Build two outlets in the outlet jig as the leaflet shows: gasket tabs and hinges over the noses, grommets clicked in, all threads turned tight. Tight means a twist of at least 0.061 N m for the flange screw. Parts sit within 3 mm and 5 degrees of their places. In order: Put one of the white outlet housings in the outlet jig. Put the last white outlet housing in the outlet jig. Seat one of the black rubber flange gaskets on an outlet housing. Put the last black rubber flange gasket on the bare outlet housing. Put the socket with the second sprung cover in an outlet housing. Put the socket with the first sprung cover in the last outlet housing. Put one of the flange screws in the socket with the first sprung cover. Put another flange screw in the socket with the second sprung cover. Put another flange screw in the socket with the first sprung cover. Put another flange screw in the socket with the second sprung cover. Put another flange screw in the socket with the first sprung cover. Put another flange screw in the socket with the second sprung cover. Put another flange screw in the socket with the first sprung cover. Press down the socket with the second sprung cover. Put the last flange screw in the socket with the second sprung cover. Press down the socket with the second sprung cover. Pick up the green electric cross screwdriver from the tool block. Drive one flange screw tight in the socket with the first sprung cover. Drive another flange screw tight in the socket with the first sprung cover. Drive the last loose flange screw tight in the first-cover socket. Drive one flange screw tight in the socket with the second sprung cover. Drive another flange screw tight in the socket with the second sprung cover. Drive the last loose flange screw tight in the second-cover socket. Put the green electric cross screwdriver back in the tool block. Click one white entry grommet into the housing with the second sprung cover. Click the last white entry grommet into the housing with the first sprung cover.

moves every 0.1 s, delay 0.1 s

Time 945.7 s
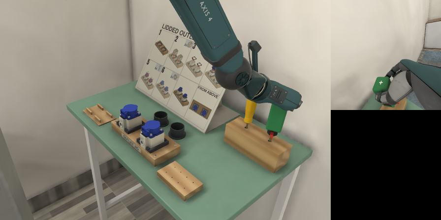C533 R586597418530559575586517452024t514519625i515573626m506543569e491496370

R500500500502502505500
R500500500504505509500
R500500500504506510500
R500500500504506510500t503504499i500495499m500501499
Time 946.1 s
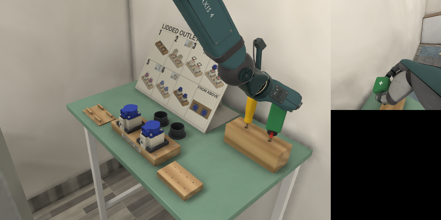C533 R586597418528559575581527448024t513519625i515573626m506543569e491495370

R500500500504506509500
R499500501503505508500
hold
hold
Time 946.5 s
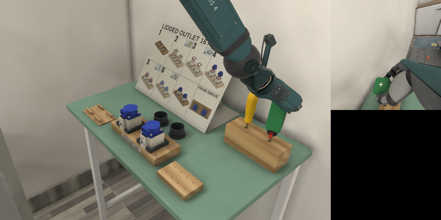C533 R586597418527559576574538444026t512517624i516573625m506544568e491494370

hold
Rt503503500i500498500
Rt500501500i500500501
Rt500498500i500502500
Rt500496500i500504500
Rt501490500i500511499m500500502
R500500501t502490500i499514499m500499504
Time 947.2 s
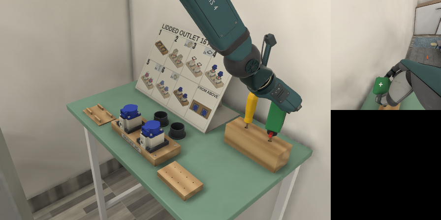C533 R585597418527559576573538444029t512515624i516575626m506544568e491494370

Rt502494500i499509500m500499505
Rt502498500
Rm500500502
Ri500499500
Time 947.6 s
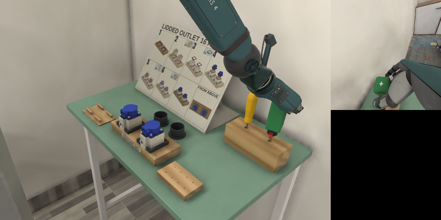C533 R585597418527559576573539444044t514507624i515587626m506543573e491494370

Rm500500501
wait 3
R500494500
R500484500
R495475498
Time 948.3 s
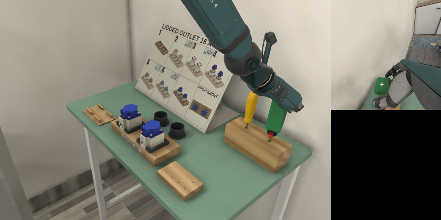C533 R586595418527559576573539444043t515507624i515586626m506543574e491493370

R488467495
R480465491
R474468488
R472472488
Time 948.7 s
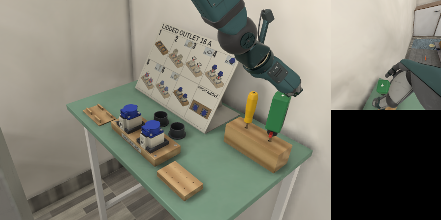C533 R579581415527559576573538444043t515507624i515586626m506543574e486480368

R474476490500500501500
R479480492
R483485494
R488491496500500500500
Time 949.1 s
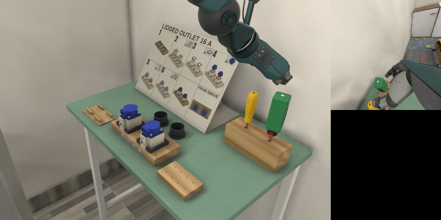C533 R569571410528559576573539443043t515507624i515586626m506543574e478467364

R495496499
hold
hold
hold
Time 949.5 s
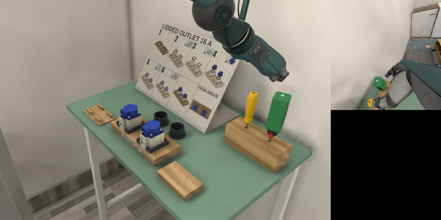C533 R567569409528559576573539443043t515507624i515586626m506543574e475463363

hold
hold
hold
hold
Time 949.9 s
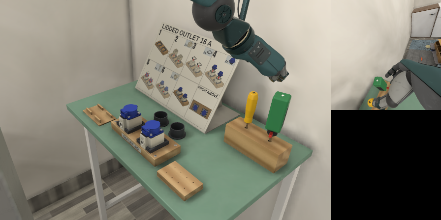C533 R567569409528559576573539443043t515507624i515586626m506543574e475464363

hold
hold
hold
hold
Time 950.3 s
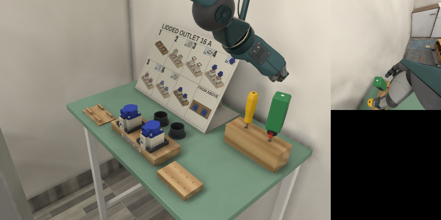C533 R567569409528559576573539443043t515507624i515586626m506543574e475464363

done
